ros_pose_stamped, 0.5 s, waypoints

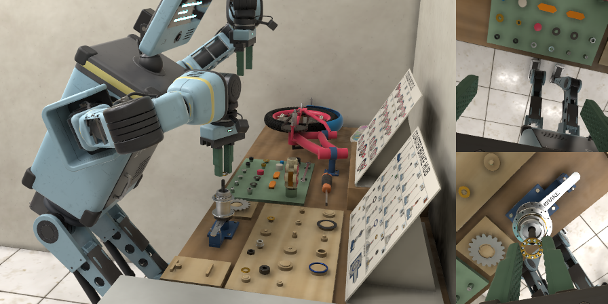R 392 -196 169, 0 0 -100, -49 -87 0, 22. L 354 213 354, 0 0 -100, 0 -100 0, 110. Base. Camera 715 -1389 627, -24 92 -32, 97 25 -1
right_pose: {position: {x: 0.3919, y: -0.1961, z: 0.1690}, orientation: {x: 0.967, y: -0.254, z: 0.000, w: 0.001}}
right_gripper: {position: 0.0223}
left_pose: {position: {x: 0.3537, y: 0.2134, z: 0.3540}, orientation: {x: -1.000, y: -0.001, z: 0.000, w: 0.000}}
left_gripper: {position: 0.1100}
base: {forward: 0.0000, left: 0.0000, turn_left: 0.000}

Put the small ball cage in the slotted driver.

right_pose: {position: {x: 0.3914, y: -0.1952, z: 0.1316}, orientation: {x: 0.967, y: -0.254, z: -0.001, w: -0.001}}
right_gripper: {position: 0.0003}
left_pose: {position: {x: 0.3540, y: 0.2131, z: 0.3539}, orientation: {x: -1.000, y: -0.002, z: -0.001, w: 0.000}}
base: {forward: 0.0000, left: -0.0001, turn_left: 0.000}
